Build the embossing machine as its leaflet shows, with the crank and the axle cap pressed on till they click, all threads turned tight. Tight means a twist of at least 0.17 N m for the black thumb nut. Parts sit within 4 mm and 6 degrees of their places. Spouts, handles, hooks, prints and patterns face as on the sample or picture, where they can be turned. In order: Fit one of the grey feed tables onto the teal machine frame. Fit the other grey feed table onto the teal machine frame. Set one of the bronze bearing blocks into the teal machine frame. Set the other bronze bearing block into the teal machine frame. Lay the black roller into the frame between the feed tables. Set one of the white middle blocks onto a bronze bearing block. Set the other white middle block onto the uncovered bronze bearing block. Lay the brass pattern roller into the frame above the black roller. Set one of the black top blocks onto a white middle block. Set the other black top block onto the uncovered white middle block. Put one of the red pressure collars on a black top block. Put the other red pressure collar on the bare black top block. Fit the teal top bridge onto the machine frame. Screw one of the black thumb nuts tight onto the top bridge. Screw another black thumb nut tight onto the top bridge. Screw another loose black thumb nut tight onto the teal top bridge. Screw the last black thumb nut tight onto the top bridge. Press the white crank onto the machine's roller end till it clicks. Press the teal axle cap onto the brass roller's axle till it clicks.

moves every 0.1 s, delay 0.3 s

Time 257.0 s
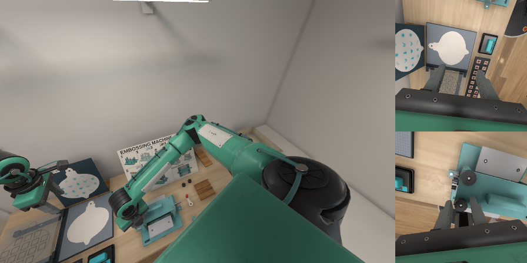C541 R437680303501600500562499579033e501592362 L378631303500600500543500410059e358544217

hold
hold
R501499500500505500500
R501499500500524500500e503505500
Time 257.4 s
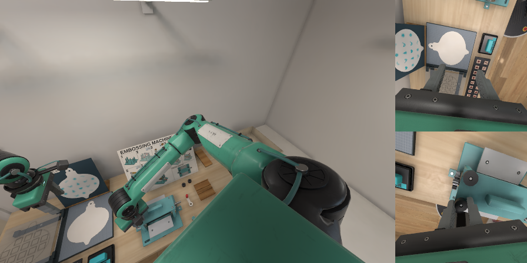C541 R437680303501600500561499579023e501592362 L378631303500600500543500410059e358544217

R501499500500544500500
R501499500500555500500
R501499500500557500500
R500499500500558500500
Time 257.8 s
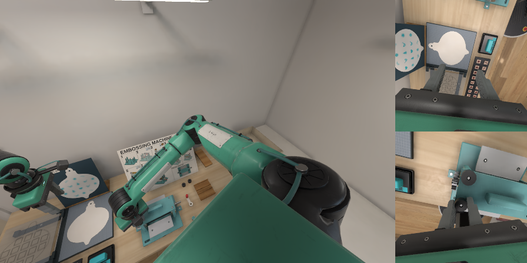C541 R437680303501600500577499563023e502594361 L378630303500600500543500410059e358543217

R500499500500557500500e510518495
R500499500500557500500
R499498501500558500500
R499498501499557501500
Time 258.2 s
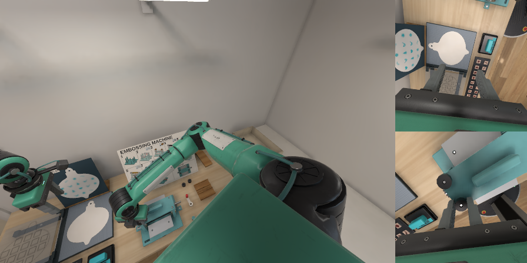C541 R437680303501600500597499476023e507603359 L377630303500600500543500410059e358543217

R499498501499557501500e510519492
R499498501500557501500
R498498501500557500500
R498498502499558501500
